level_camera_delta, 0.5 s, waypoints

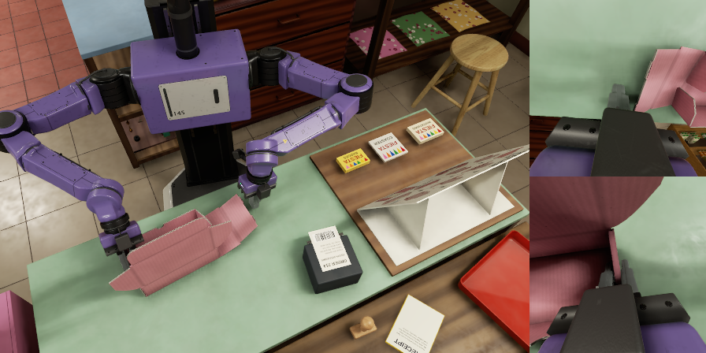R -343 990 399, 25 75 -61, -86 -12 -50, 16. L -37 993 608, -12 99 -7, -86 -14 -49, 0. Base. Camera 1031, 0 82 58, 100 1 0

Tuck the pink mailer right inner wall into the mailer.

R498516495501502503496 L495500474499498502500 B500500500
